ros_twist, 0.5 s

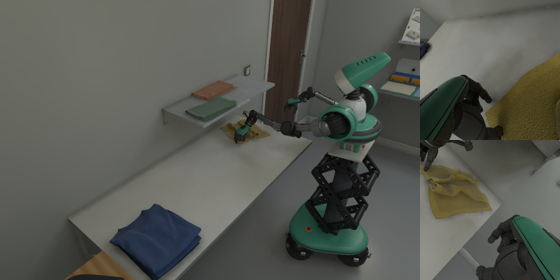R 491 -193 149, 13 2 -99, 96 25 13, 28, tips 15 17 125, 15 76 125, 6 44 74, -10 40 66, -21 39 60. L 672 188 17, 0 -1 -100, -40 -91 1, 28, tips 15 -17 125, 15 -77 126, 6 -44 75, -10 -40 66, -22 -39 60. Base. Camera -336 1728 1170, 55 -65 -53, -77 -63 -2

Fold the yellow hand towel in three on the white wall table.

right_twist: {linear: {x: 0.000, y: 0.000, z: 0.000}, angular: {x: 0.00, y: 0.00, z: 0.00}}
right_gripper: {position: 0.027}
right_thumb: {thumb_x: 0.000, thumb_y: 0.000, thumb_z: 0.000}
right_index: {index_x: 0.000, index_y: 0.000, index_z: 0.000}
right_middle: {middle_x: 0.000, middle_y: 0.000, middle_z: 0.000}
right_ring: {ring_x: 0.000, ring_y: 0.000, ring_z: 0.000}
right_little: {little_x: 0.000, little_y: 0.000, little_z: 0.000}
left_twist: {linear: {x: -0.002, y: 0.000, z: -0.005}, angular: {x: 0.00, y: 0.00, z: 0.00}}
left_gripper: {position: 0.021}
left_thumb: {thumb_x: 0.000, thumb_y: -0.011, thumb_z: -0.001}
left_index: {index_x: 0.000, index_y: 0.012, index_z: 0.000}
left_middle: {middle_x: 0.000, middle_y: 0.000, middle_z: 0.000}
left_ring: {ring_x: 0.000, ring_y: 0.000, ring_z: 0.000}
left_little: {little_x: 0.000, little_y: 0.000, little_z: 0.000}
cmd_vel: {linear: {x: 0.000, y: 0.000}, angular: {z: 0.000}}
